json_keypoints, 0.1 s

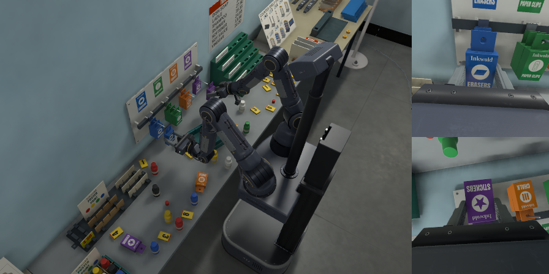R 563 -196 190, 83 11 -54, -6 99 11, 54. L 567 196 184, 100 2 -2, 2 -100 -2, 53. Base. Camera -203 1014 1533, 35 -53 -77, -83 -56 0
{"right": {"points": [462.9, -209.7, 255.0, 565.3, -233.2, 186.2, 560.6, -159.6, 194.1]}, "left": {"points": [446.8, 193.4, 186.9, 567.5, 159.5, 183.7, 566.0, 232.3, 185.1]}, "base": [0.0, 0.0, 0.000]}

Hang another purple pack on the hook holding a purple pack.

{"right": {"points": [464.5, -209.6, 253.8, 568.7, -231.5, 188.4, 562.5, -162.0, 192.5]}, "left": {"points": [450.7, 194.5, 185.1, 570.8, 159.8, 185.3, 570.6, 229.8, 185.3]}, "base": [-0.1, 0.0, 0.000]}
